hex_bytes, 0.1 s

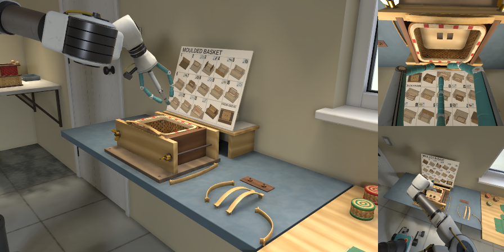R -85 253 1206, 40 84 35, -27 -26 93, 39, tips 0 -26 199, 22 13 200, -22 13 200. Base. Camera 483, 0 28 96, 100 0 0

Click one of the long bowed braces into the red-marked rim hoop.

87B7DC7C98A48A39A3C7E800800800800800800800800800800800800
